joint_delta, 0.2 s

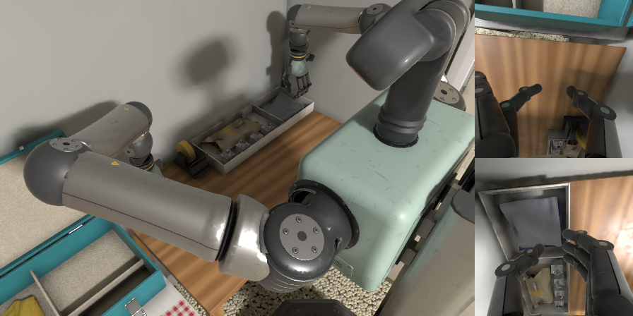R joints 105 45 -126 56 -75 22 -80, 615 -500 128, 0 0 -100, -100 -1 0, 29, tips 0 -24 145, 23 23 147, 0 23 147, -23 23 147. L joints 111 35 -123 100 -65 10 -27, 560 217 120, 6 0 -100, 100 1 6, 39, tips 0 30 145, 23 -102 130, 0 -27 146, -23 -103 129. Torso joints 705. Base. Camera -75 471 886, 53 -49 -69, -70 -71 -3

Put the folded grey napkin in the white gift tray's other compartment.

R503502503509498496506503t500498500i500501500m500502500r500502500 L500500500500500500500501t500500500i500500500m500501500r500500500
